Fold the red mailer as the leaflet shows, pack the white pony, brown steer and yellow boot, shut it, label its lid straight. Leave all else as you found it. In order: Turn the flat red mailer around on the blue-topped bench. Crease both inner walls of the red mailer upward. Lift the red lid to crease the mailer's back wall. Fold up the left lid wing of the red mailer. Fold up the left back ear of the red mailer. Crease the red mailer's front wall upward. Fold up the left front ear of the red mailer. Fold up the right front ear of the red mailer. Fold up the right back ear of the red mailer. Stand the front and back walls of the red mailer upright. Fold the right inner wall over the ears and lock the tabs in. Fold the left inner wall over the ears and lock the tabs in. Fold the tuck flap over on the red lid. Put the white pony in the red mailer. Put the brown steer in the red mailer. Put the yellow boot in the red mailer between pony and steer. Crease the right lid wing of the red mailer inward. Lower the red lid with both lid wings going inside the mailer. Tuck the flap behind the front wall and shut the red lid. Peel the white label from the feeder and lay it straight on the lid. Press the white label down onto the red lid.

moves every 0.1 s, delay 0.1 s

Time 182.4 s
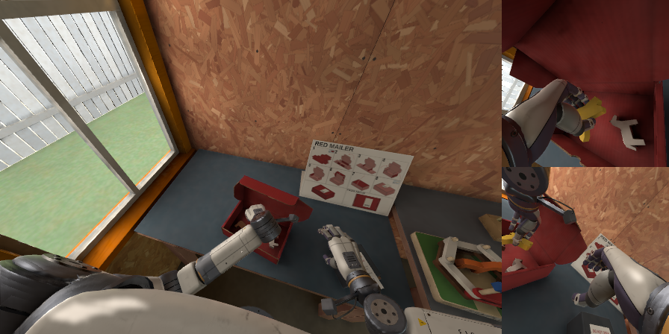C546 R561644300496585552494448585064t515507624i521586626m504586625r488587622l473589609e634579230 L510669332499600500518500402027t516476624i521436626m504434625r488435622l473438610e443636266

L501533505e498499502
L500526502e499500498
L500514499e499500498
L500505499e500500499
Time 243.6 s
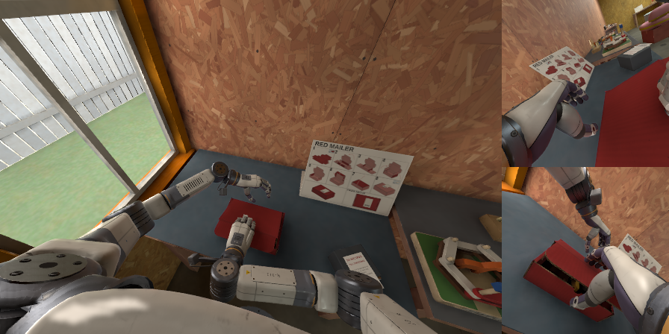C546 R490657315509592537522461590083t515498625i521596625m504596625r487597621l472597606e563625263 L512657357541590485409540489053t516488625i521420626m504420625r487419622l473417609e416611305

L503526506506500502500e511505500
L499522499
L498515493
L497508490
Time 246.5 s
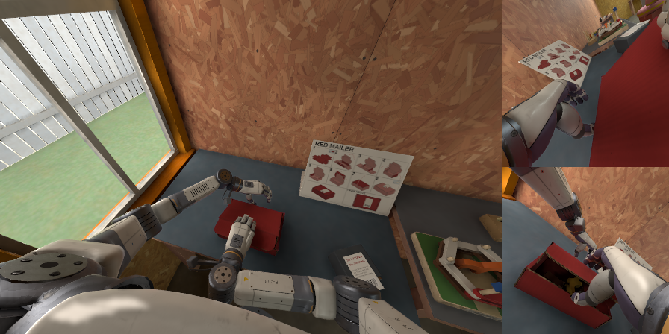C546 R491655316513587548523450583070t515505625i521590626m504590625r487592621l472593608e561626260 L513669358538592493407537493053t515487625i521420626m504420625r487419622l473417609e420614304

R504507510510500497500
R503505508506500499500
hold
hold
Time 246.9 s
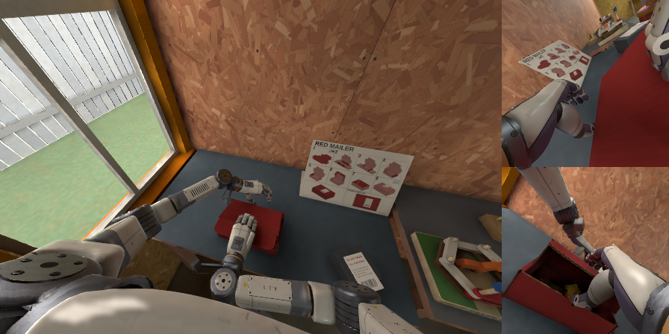C546 R492657319516579559521439576072t515503625i521591625m504591625r487592621l472593608e561628258 L513669358538592493407537493053t515487625i521420626m504420625r487419622l473417609e420614304

hold
R501500501490500503500t500488499i500511500m500512500r500512500l500509496
R501501501481499505500t500484498m500515500l500510495
R500499500479499506500l500509495
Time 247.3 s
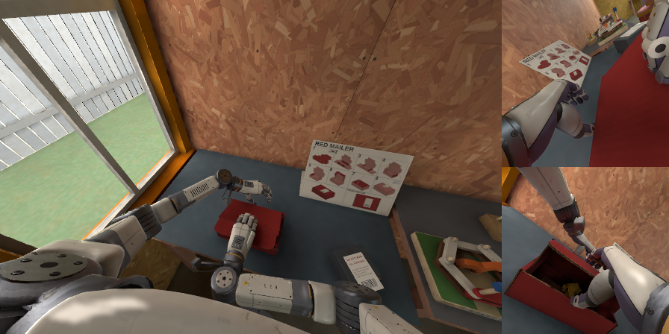C546 R492657319514584553522446581086t515497624i521598625m504598626r487599622l472598606e561628258 L513668358538592493407537493053t515487625i521420626m504420625r487419622l473417609e420614304

R499497497483500504500t500493499i500505499r500506500e500498503
R498495496486500503500t500497499i500504499r500504500
R498495496487500503500m500501500
R499496498486500504500t500501501
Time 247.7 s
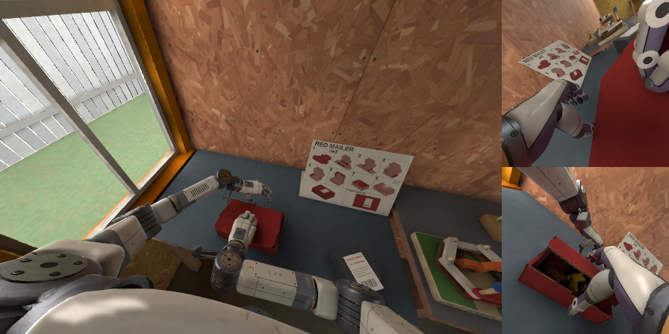C546 R491656317509594532524467591096t515486622i521606624m504606625r487607622l473601604e562627259 L513669358538592493407537493053t515487625i521420626m504420625r487419622l473417609e420614304

R499496499486500504500t500502501
R499496499487500503500
R499495500489500503500t500501500
R500496501489500503500i500498500m500498500
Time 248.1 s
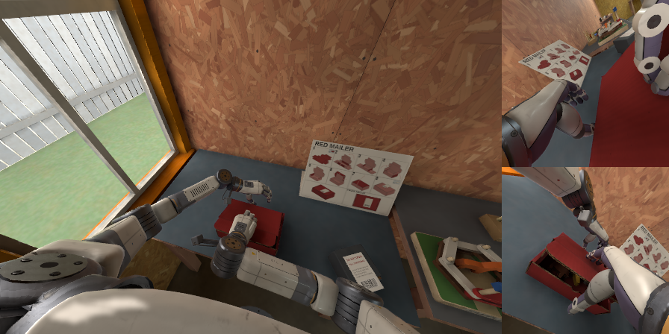C546 R491655316504599515525485596096t515488623i521607624m504608625r487607622l473601604e560627259 L513669358538592493407537493053t515487625i521420626m504420625r487419622l473417609e420614304

R501496502490500502500
R501498501494500501500
hold
Ri500502499
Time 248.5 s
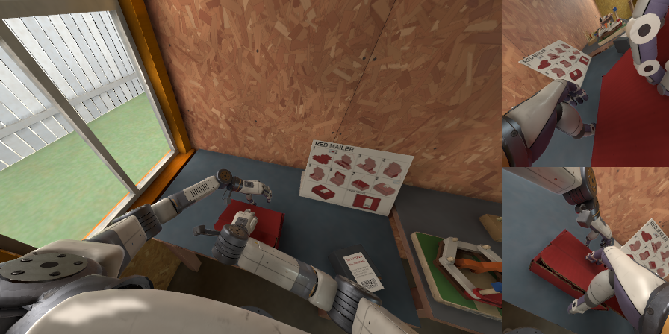C546 R491653316501600504526496597096t515488623i521603625m504606625r487607622l473601604e559627260 L513669358538592493407537493053t515487625i521420626m504420625r487419622l473417609e420614304

Ri500503499
hold
Ri500503499
hold
Ri500502499
Ri500501500
hold
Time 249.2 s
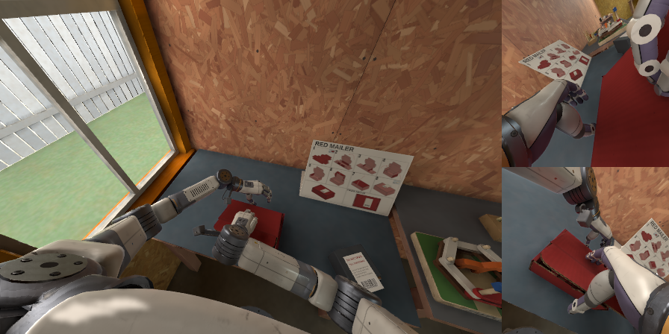C546 R491653316501600504526496597096t515488623i521606624m504606625r487607622l473601604e559627260 L513669358538592493407537493053t515487625i521420626m504420625r487419622l473417609e420614304

Rt500501500i500501500
hold
Rt500502500
Rt500500501
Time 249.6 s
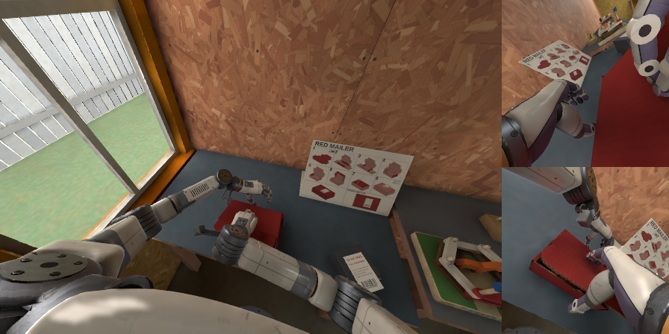C546 R491653316501600504526496597096t515489623i521607624m504606625r487607622l473601604e559627260 L513669358538592493407537493053t515487625i521420626m504420625r487419622l473417609e420614304

Rt500499500
hold
Rt500499500
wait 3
R500502499t500502500m500500501
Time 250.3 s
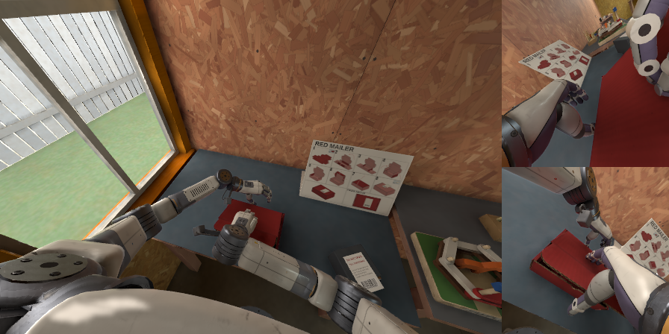C546 R491653316501600504526495597096t515486623i521605624m504606625r487607622l473602604e559627260 L513669358538592493407537493053t515487625i521420626m504420625r487419622l473417609e420614304

R498510496
R497519492e501503494
R497526490504500499500e503505491
R498526491507500498500e504505490
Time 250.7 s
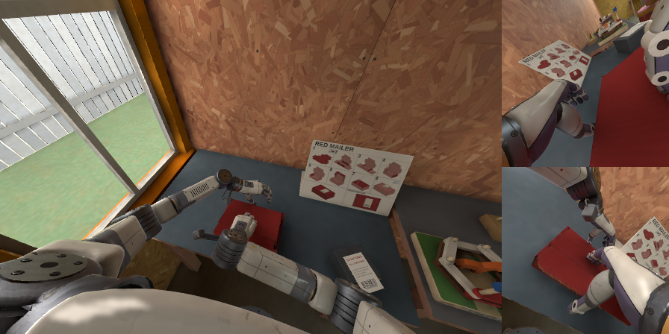C546 R490658314502600505526495596096t515488623i521605624m504607626r487607622l473602604e559628258 L513669358538592493407537493053t515487625i521420626m504420625r487419622l473417609e420614304

R498518494506500499500m500500499
R499507498503500500500
hold
Rm500498500
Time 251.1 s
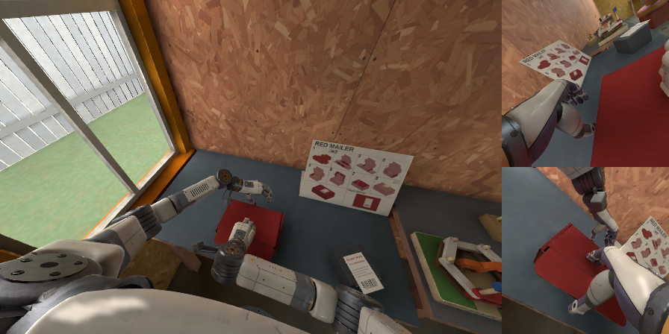C546 R489664313503599512526488596096t515488623i521605624m504607625r487607622l473602604e560629256 L513669358538592493407537493053t515487625i521420626m504420625r487419622l473417609e420614304

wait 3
Rm500499501
hold
Ri500502499m500498501
Ri500501500
hold
hold
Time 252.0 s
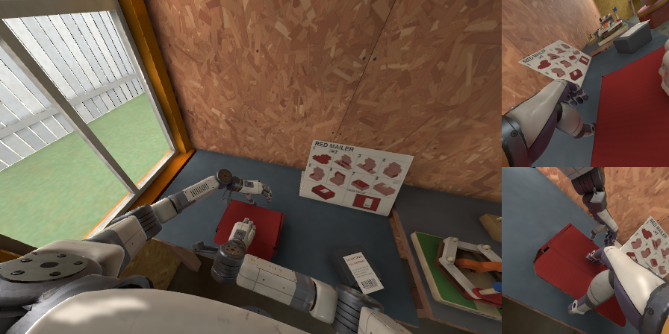C546 R489663313503599512526488596096t515488623i521605624m504606625r487607622l473602603e560629256 L513669358538592493407537493053t515487625i521420626m504420625r487419622l473417609e420614304

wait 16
Rm501499500
hold
hold
hold
hold
R500501504501500499500
R501501506503501499500
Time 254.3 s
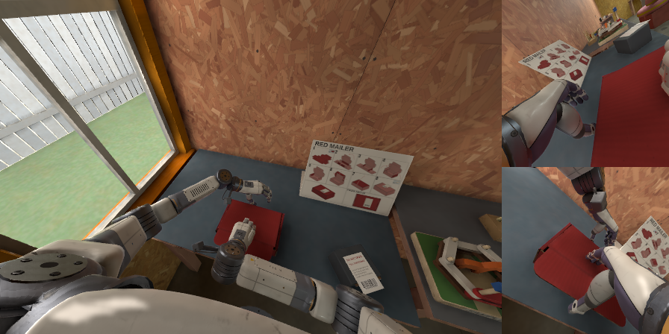C546 R489664313503599512526488596096t515488623i521606624m504606625r487607622l472603603e560629256 L513669358538592493407537493053t515487625i521420626m504420625r487419622l473417609e420614304

R500503506507501498500m500499500
R500505502509500498500
R500505501510500497500m499500500 Lt501500500
R501503501510500497500
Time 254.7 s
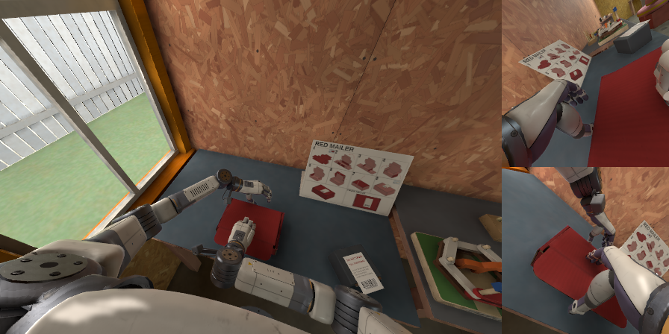C546 R490665315506597521526478594096t515488622i521606624m505605625r487607622l472603603e560629255 L513669358538592493407537493052t514487624i521420626m504420625r487419622l473417609e420614304

R502500504508500498500 L500500500
R503498507506500499500m500501500 Lt502500500
R503495510
R504494512t500502500
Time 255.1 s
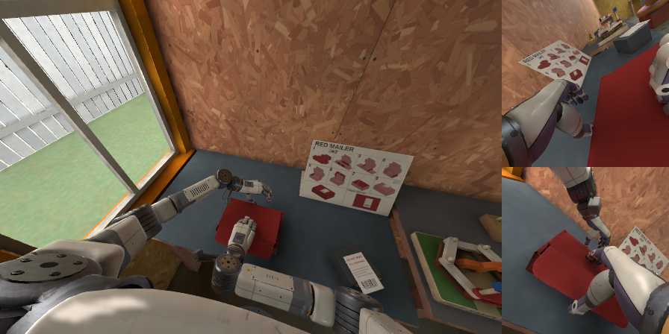C546 R490665316508595530525468591096t515487622i521606624m504606625r487607622l472603603e560629255 L513669358538592493407537493052t514486624i521420626m504420625r487419622l473417609e420614304

R505493515499500500500t500503501 Lt503501500
R505494516497500501500t500504501e504494511 Lt504501500
R504496512497500501500t500507502 Lt505502500
hold
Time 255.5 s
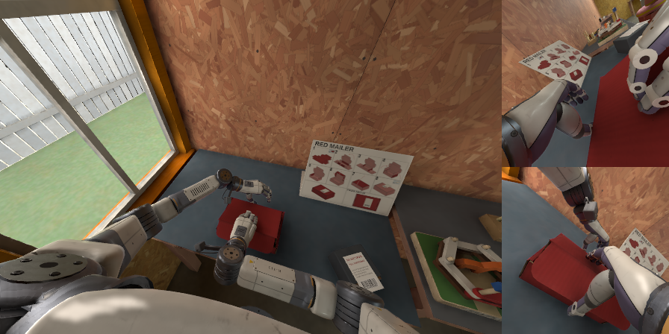C546 R492662322508595530525469592096t515486622i521606624m504607625r487607622l472603603e561628258 L513668359538592493407537494051t512485624i521420626m504420625r487419622l473417609e420614304

Lt506502500
Rt500505501m500499501 Lt507502501
Rt500504501i500498501 Lt508503501
hold
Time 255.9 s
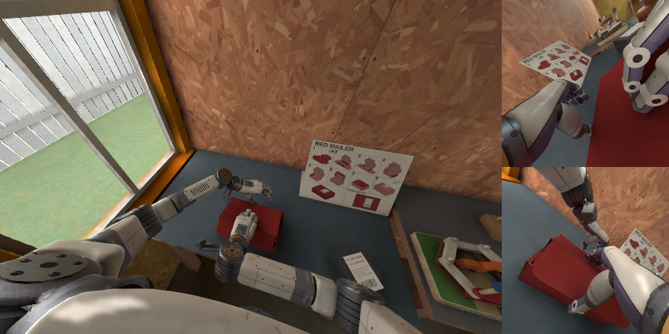C546 R492661322508595530525469592096t516489623i521607624m504608625r487607622l472603603e562627259 L513668359538592493407537494051t512486624i521420626m504420625r487419622l473417609e420614305

Rm500498501 Lt509503500
hold
Ri500498501 Lt509502500
Rm500498501 Lt510502500
Ri500497501
Rm500498501
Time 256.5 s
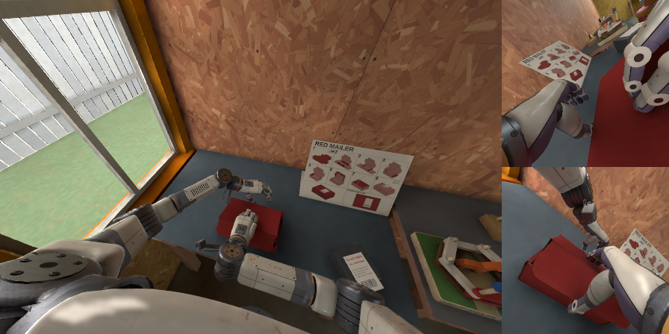C546 R492661322508595530525469592096t516489623i521607624m504607625r487607622l472603603e562627259 L513668359538592493407537494052t513486624i521420626m504420625r487419622l473417609e420614305

Rt499503501 Lt509503500
Rm500498501 Lt509503500
hold
Rm500498501
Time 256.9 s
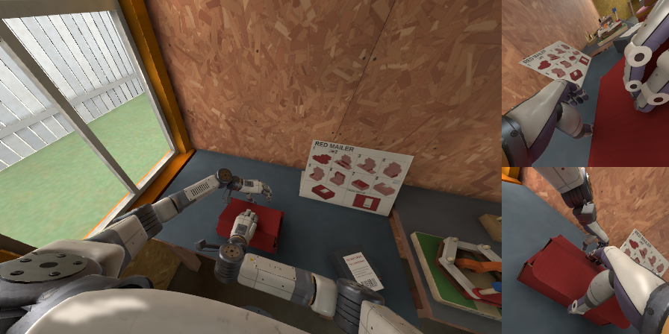C546 R492661322508595531525468592096t515487622i521606624m504607625r487607622l472603603e562627259 L513668359538592493408538494053t515487624i521420626m504420625r487419622l473417609e420614305

Rt500505501
hold
hold
Rm500497500
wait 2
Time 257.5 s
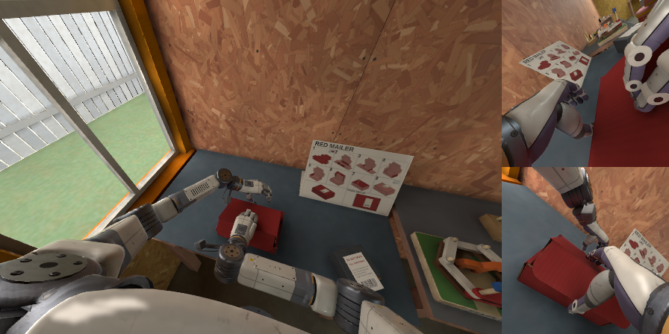C546 R492661322508595531525468591096t515489623i521606624m504607625r487607622l472603603e562627259 L513668359538592493408538494053t515487624i521420626m504420625r487419622l473417609e420614305

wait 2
Rm501498501
Lt508501501
hold
Ri500497501
Ri500496501m500497501
hold
Ri500495501
Ri500494502
Ri500493502 Lt508500499
Rt499505502i500492503r500499500l500499501
R500500498505501498500t500515504i500490503r500491500l500495503 Lt507501499
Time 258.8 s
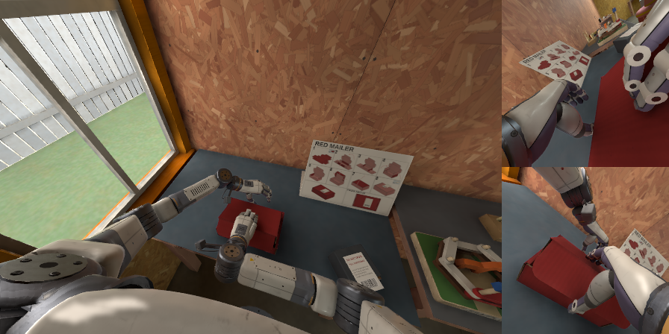C546 R492661322508595531525468591096t515489623i521605624m504606625r487607622l472603603e562627259 L513668359538592493407537494053t515487625i521420626m504420625r487419622l473417609e420614305

R497495492518501494500i500492502m500498500
R496493492521501494500t501516503i500494501m500499500
R497494498514500497500t501508501i499495501 Lt502501500
R502498508t500505500i500498500 Lt501500501
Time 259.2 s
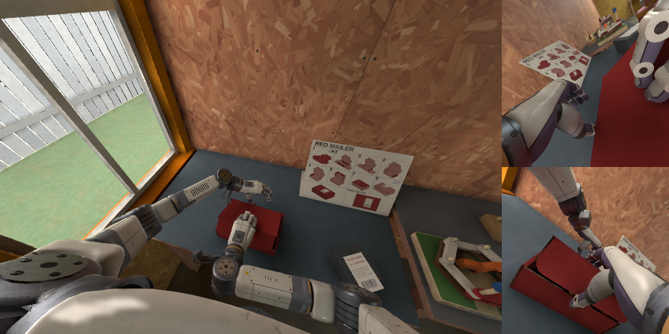C546 R491660320513588545524453585090t515497625i521600626m504604626r487599622l472598605e560628257 L513669358538592493407537494053t520487624i521420626m504420625r487419622l473417609e420614304

R505500514498500500500 Lt500500501
R506501517494500501500m500499500r500499500e504494509 Lt500500501
R506502517492500502500t500505500i500499500e504494510 Lt500501500
R506503518490500503500t500506500i500498500m500498500r500499500l500499500 Lt500501500
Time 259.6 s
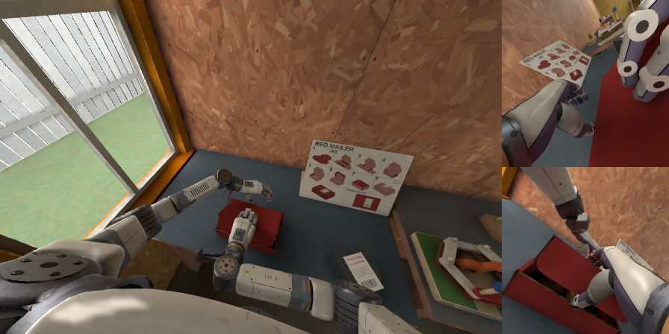C546 R492659324514586548523450583084t515501625i521596626m504604626r487598621l472598606e561627259 L513669358538592493407537493052t517487625i521420626m504420625r487419622l473417609e420614304

R506504518488500504500t500494499i500502499m500495500r500502500l500501499
R504503514490500503500t500492499i500503499r500502500l500502499
R503502508t500492499i500503499l500500501
Ri500501500
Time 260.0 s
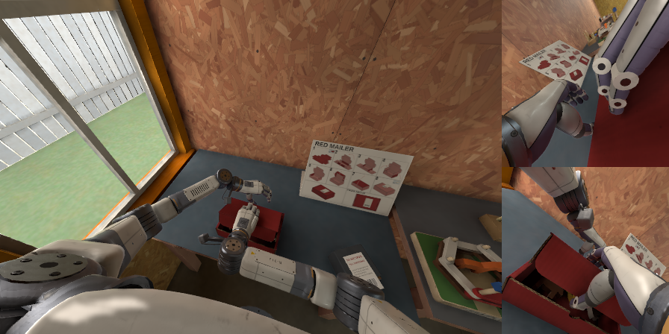C546 R494660330510593536525463589089t515494624i521598625m504599626r487599622l472599605e562626262 L513669358538592493407537493052t515486625i521420626m504420625r487419622l473417609e420614304

Rl500499500 Lt501501499
R500500500t500503501l500502499 L500500500
Rt500504501
Rt500505502 Lt502502500
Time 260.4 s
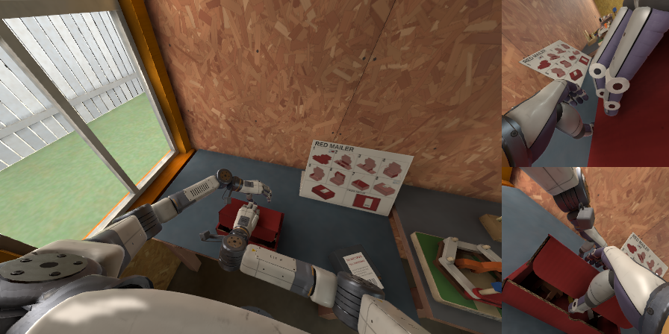C546 R494660330510593535525464590094t515490623i521599625m504599626r487599622l473596607e562626262 L513669358538592493407537493052t515486624i521420626m504420625r487419622l473417609e420614304

Rt500506502
R500501501t500507502
Rt500508501
Rt500507501
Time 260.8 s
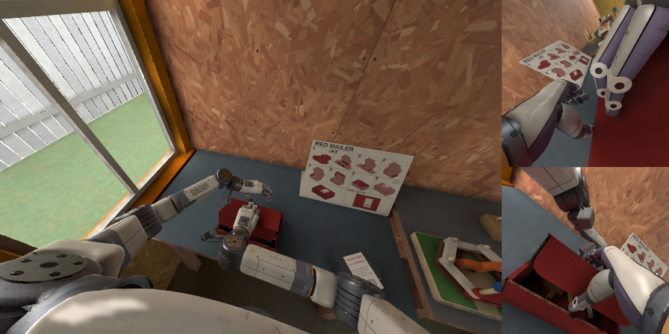C546 R494660330510593535525464590092t515492624i521599625m504599626r487599622l473598606e562626262 L513669358538592493407537493053t515487624i521420626m504420625r487419622l473417609e420614304

hold
hold
R500499499503500499500t500501500i500495500m500496500r500495500l500496502 Lt503501501
R500499499504500499500t501500500
R500501499500500500500t500499500i500495500m500495500r500495500
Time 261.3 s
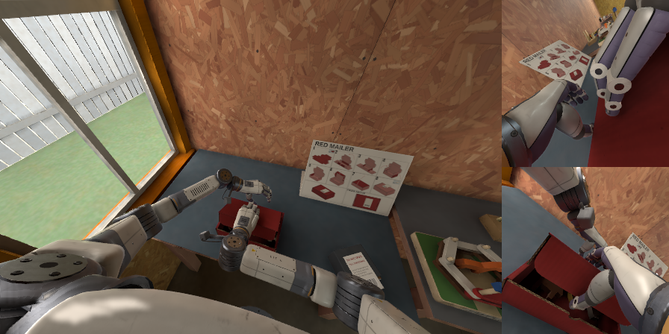C546 R494660330510593536525463589087t515495624i521597625m504598626r487598621l473597606e562626262 L513669358538592493407537493053t515487624i521420626m504420625r487419622l473417609e420614304

R501503501495500502500t500508502m500499500r500495500l500498501
R500503501493500502500t500517502i500494501m500498500 L500501500
R500504500494500502500t500512502i500497501m499500500
R499505498494500501500t500507501i500495501m500498500 Lt502500500
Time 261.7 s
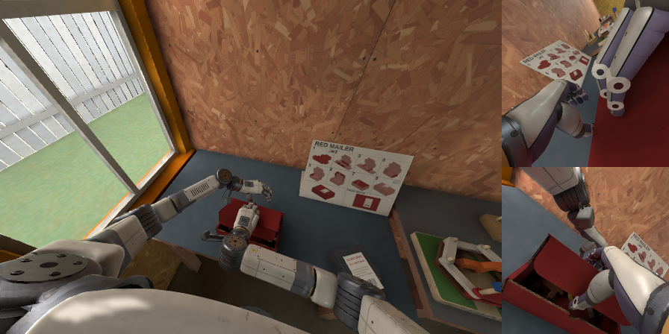C546 R494660330509594534526465590083t515497625i521595625m504595625r487592621l473593608e562626262 L513669358538592493407537493053t515487625i521420626m504420625r487419622l473417609e420614304

R500507498493500501500
R499508498492500502500
R499509498491500502500
R499510497490500502500
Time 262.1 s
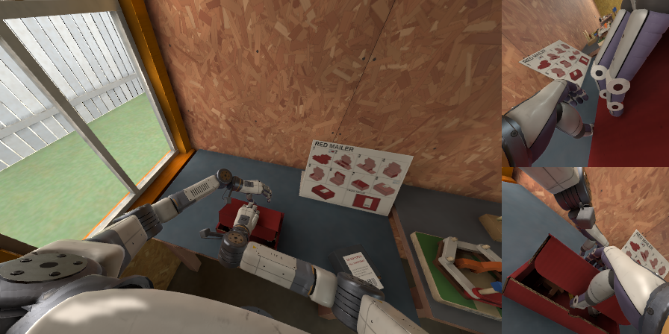C546 R494660330508595529526470592085t515497625i521597625m504597625r487594621l473593608e562626262 L513669359538592493407537493053t515487625i521420626m504420625r487419622l473417609e420614305

R500509498491500502500
hold
Rt500505501 Lt502499500
Rr500499500
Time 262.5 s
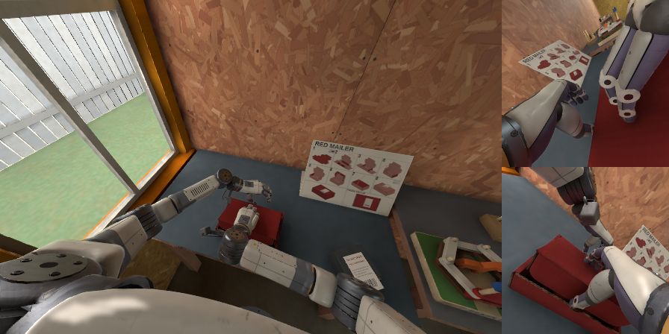C546 R494662328506597522527477594082t515497625i521594625m504595625r487591621l473593608e561626261 L513669358538592493407537493053t515487625i521420626m504420625r487419622l473417609e420614304

hold
Rt499506500
hold
R501504500497500501500
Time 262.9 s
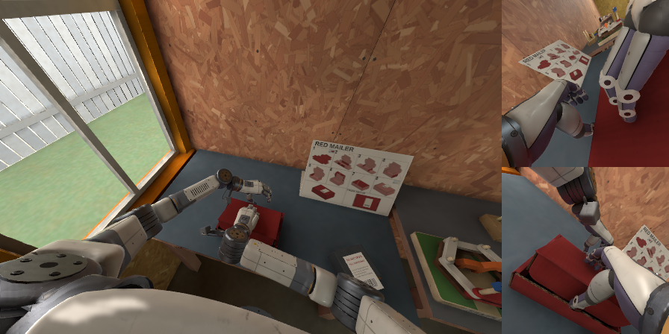C546 R494662328506597522527478594083t515496625i521594625m504595625r487590621l473593608e561626261 L513669358538592493407537493052t515487625i521420626m504420625r487419622l473417609e420614305

R501504501494500501500
R501504501493500501500 Lt501500499
R500504501493500502500
R500505500493500502500t500509501i500496500r500499500l500498501
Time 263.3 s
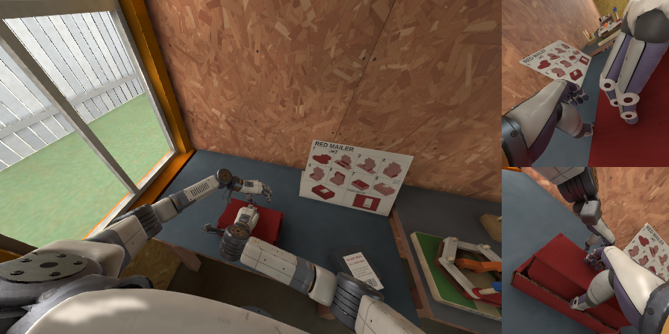C546 R494662328505598518527482595082t515496624i521593626m504594625r487590621l473593608e561626262 L513669358538592493407537493052t515486624i521420626m504420625r487419622l473417609e420614305

R500505499494500501500t500511501m500498500
R500504499495500501500
Rt500513502i500494501m500496501r500498500 Lt502501501
Rt500514501i500492501m500495501l500499500 Lt502502501
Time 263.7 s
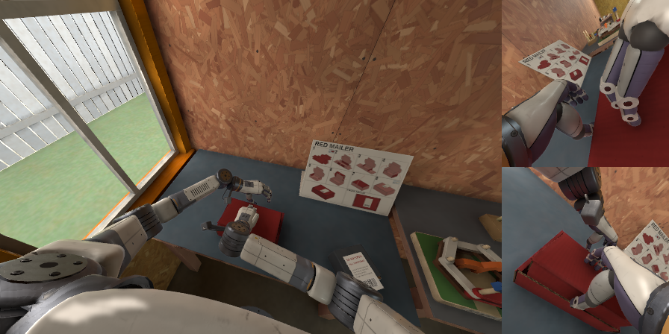C546 R493663328503599513527487595082t515498624i521593625m504596624r487589621l473591609e560626262 L513669358538592493407537493051t515486624i521420626m504420625r487419622l473417609e420614305

Rt501515501m500494501r500498500
Rt501516501i500491501
R501505499t501516501m500493501
Rt501516501i500490501
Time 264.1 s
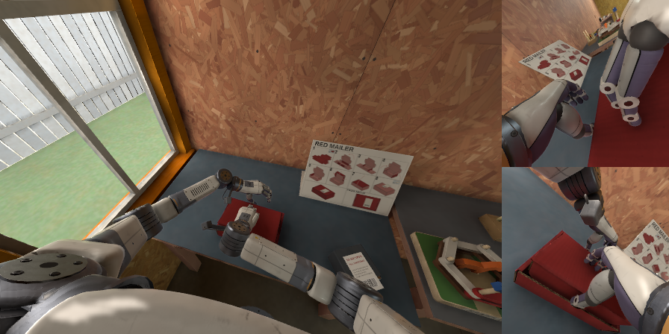C546 R493663328503599512527487595078t515501625i521593625m504596625r487588621l473590609e560626262 L513669358538592493407537493053t515487624i521420626m504420625r487419622l473417609e420614305

Rt501516500
Rt501517500i500489501
hold
Rt501518499i500487500m500492500r500499500
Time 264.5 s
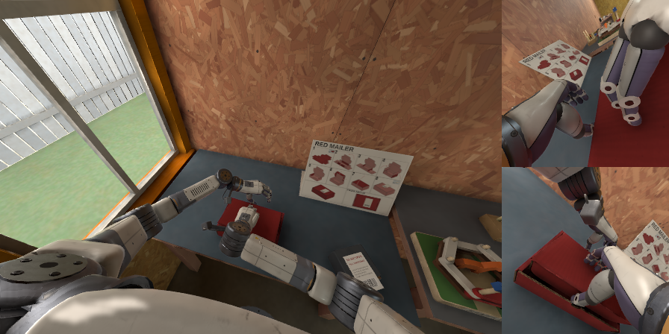C546 R493663328503599513527487595075t515505625i521593626m504596625r487587621l473590609e560626262 L513669358538592493407537493053t515487624i521420626m504420625r487419622l473417609e420614305

Lt502500500
Rt501520499i500486500m500490500r500497500
Rt501521498i500484500m500489500r500496500l500498501
Rt501520498
